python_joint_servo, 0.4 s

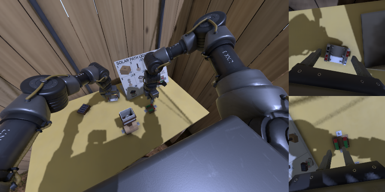R joints 106 29 -126 113 -59 2 75, 477 -229 87, 0 0 -100, -100 -10 0, 34. L joints 86 -8 -113 45 -62 4 -47, 662 10 33, 20 -5 -98, -25 -97 0, 96. Torso joints 782. Base. Camera 121 -31 623, 58 -25 -77, -40 -92 0
right.servo_j([1.843, 0.498, -2.202, 1.970, -1.021, 0.039, 1.310])
right.gripper.move(0.034)
left.servo_j([1.501, -0.142, -1.971, 0.792, -1.082, 0.078, -0.820])
left.gripper.move(0.096)
torso.move(0.782)
base.move(0.000, 0.000, 0.000)

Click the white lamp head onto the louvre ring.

left.servo_j([1.471, -0.157, -1.990, 0.745, -1.059, 0.084, -0.840])
left.gripper.move(0.056)
